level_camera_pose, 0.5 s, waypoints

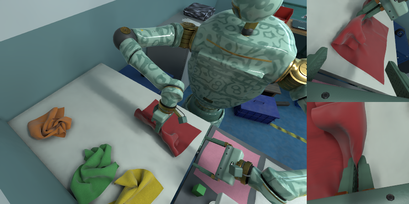R 43 570 282, -20 94 -27, -55 -34 -76, 4. L 207 525 167, -65 49 58, 49 -31 81, 100. Base. Camera 1405, 3 79 61, 100 -4 0
R511643321480594473445466424004 L552631292435549558549469581100 B500500500

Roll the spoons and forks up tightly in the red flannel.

R511646321491599487442484420005
